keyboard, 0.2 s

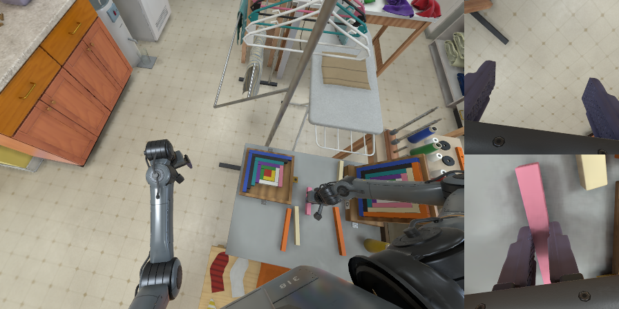R 398 939 110, 0 100 0, -98 0 20, 18. L -230 734 216, 0 100 0, -91 0 -41, 94. Base. Camera 1863, 0 93 36, 100 0 0

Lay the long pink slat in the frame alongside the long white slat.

R> a1 r21 w1 x18
